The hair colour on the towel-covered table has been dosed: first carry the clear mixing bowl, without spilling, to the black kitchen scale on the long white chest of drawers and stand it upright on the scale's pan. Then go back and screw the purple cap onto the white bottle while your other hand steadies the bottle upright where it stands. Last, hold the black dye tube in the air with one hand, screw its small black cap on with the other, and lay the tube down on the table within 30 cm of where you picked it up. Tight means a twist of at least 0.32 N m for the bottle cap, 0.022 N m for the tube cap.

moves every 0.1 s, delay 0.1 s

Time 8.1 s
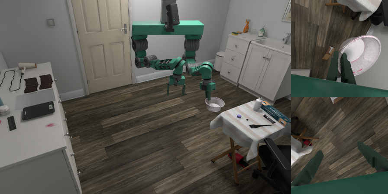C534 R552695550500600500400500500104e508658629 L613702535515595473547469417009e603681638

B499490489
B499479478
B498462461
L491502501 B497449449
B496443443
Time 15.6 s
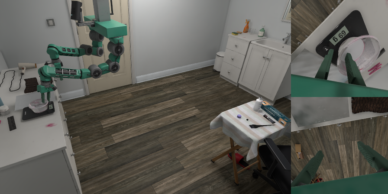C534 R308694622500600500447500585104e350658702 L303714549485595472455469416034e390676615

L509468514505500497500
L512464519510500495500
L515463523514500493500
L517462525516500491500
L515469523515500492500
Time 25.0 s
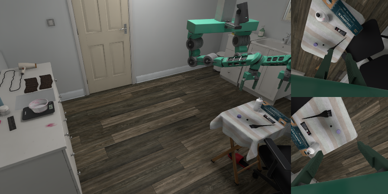C534 R702694570500600500402500481104e642659638 L759688553500600500565500424036e739655641

R500505500e500505500 L500505500e500505500
R500512500e500512500 L500512500e500512500
R500516500e500516500 L500516500e500516500
R500513500e500513500 L500513500e500513500
R500505500
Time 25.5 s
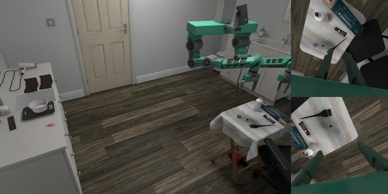C534 R702699570500600500402500481104e642662638 L759693553500600500565500424036e739659641

hold
hold
hold
hold
R493501498500493500460 L500502503502502495540
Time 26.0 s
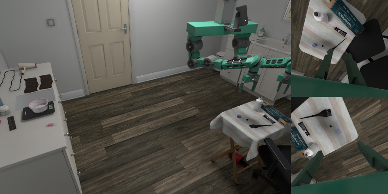C534 R702700570500600500402500481104e642664638 L759694553500600500565500424036e739660641

R485502496500485500460e493506502 L500505508504505489540
R472505493500473500460e488510503 L495512518507510480540
R464507490500464500500e484512503 L492519528509514473540
R463511489500459501500 L487523535509515471538
R467514488500459501460 L486526538508515472500
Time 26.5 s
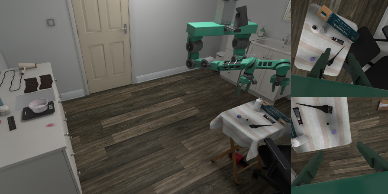C534 R691702566500600500417500444097e638667639 L757699561529595506552490415055e733662646

R473518488500458501460 L485527540507515473500
R477522488500456500468 L483531541507515474500
R482527489500454500500 L482532542506516475500
R488531490500454501500 L483533541505516476500
R496534491500453501500 L484534539504517476500
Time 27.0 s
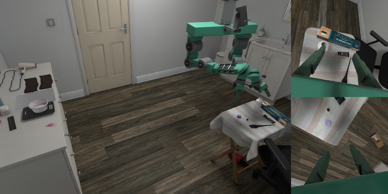C534 R679712561500600500477500403053e632669640 L749713580568573502521482404080e723678668

R504537494500453500500 L485537537504518475500
R511538497500453499500 L488539534504520473500
R518541502500453499500 L491541530504522471500
R527542507500454499500 L498539521503524470500
R535543510499455499500 L504537511502525470500
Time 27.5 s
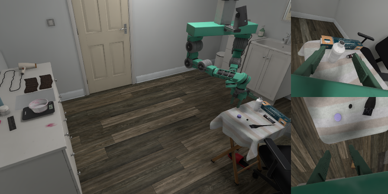C534 R683731559499600501554501416052e633673639 L742731597590537477481487403080e726689692

R540540513499458499500 L507528503502521476500
R543537516499461499500 L507520498501515483500
R537529515500470499500 L505510497500509491500
R527519511500480499500 L502504498500504496500
R515510506499489500500
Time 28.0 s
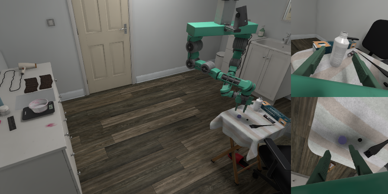C534 R701749566500600501593501464052e640678638 L745742598588509453453500412080e731695702

L499500499
hold
hold
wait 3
L500499500
Re499510500 Le504521507
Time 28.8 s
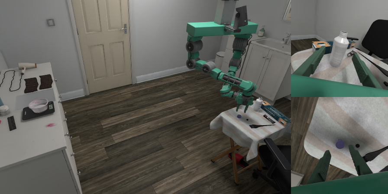C534 R704751567500600500596500470052e642678638 L745742598588509453453500412080e731695702

L500499499
hold
hold
hold
R501510500 L506501498
R501521499 L513501494
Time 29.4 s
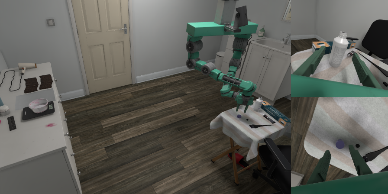C534 R704751567500600500596500470052e642681638 L745742597588509453453500412080e731695702

R501532500 L522502489
R501534499 L527503486
R500528499 L527504486
R500517499 L523503489
L516501492
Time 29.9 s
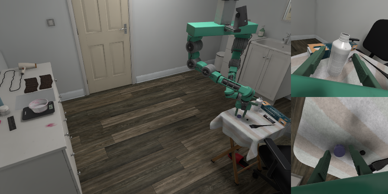C534 R704764567499600500596501470052e643685637 L755743592588509453453500412080e730696701

R500502500500500499460 L509501495500500500465
R500500500500500499460
R500501500500500500460
R500500500
R500500501500500500460
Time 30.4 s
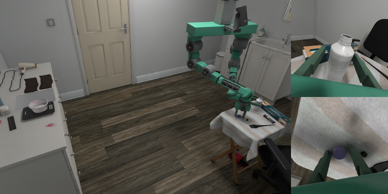C534 R704765566500600500596500470049e643686637 L760744590588509453453500412076e729697701

R500499500500500500460
R500500500500500500467
hold
hold
L500500500500500500493
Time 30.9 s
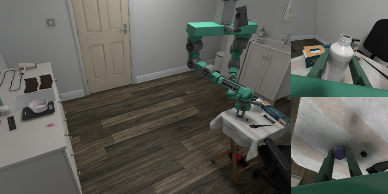C534 R704765566500600500596500470031e643686637 L760744590588509453453500412051e729697701

L500500500500500500504
hold
hold
hold
hold
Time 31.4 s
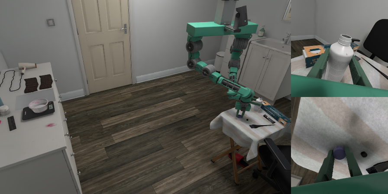C534 R704765566500600500596500470030e643686637 L760744590588509453453500412051e729697701

hold
hold
hold
hold
hold
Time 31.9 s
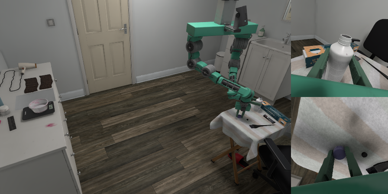C534 R704765566500600500596500470030e643686637 L760744590588509453453500412051e729697701

hold
hold
hold
hold
hold
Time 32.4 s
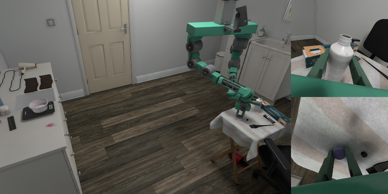C534 R704765566500600500596500470030e643686637 L760744590588509453453500412051e729697701

hold
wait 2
R500496500500499500500
R500490500500496500500
R502481501500487500500
R504474502500477501500e501495502
